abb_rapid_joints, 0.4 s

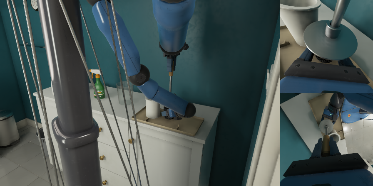R joints -50 54 49 0 -103 -60, 488 269 309, 0 0 -100, -94 -34 0, 23. L joints -20 18 40 -61 -82 -57, 488 270 36, 17 86 -48, 98 -20 0, 71. Torso joints 815. Base. Camera -231 -589 604, 48 80 -37, 85 -52 -2
T_ROB_R: MoveAbsJ [-49.9,54.2,48.9,0.1,-103.1,-60.0], vmax, fine, tool0;
T_ROB_R: g_MoveTo 23.3;
T_ROB_L: MoveAbsJ [-20.4,17.7,39.9,-61.0,-81.9,-57.5], vmax, fine, tool0;
T_ROB_L: g_MoveTo 71.1;
Set_torso [815.2];
Set_base [0.0,0.0,0.0];

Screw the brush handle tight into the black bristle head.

T_ROB_R: MoveAbsJ [-49.9,54.2,49.0,0.1,-103.1,-9.2], vmax, fine, tool0;
T_ROB_R: g_MoveTo 13.5;
T_ROB_L: MoveAbsJ [-20.4,17.8,39.8,-60.9,-81.8,-57.4], vmax, fine, tool0;
T_ROB_L: g_MoveTo 61.2;
Set_base [0.0,0.1,0.0];
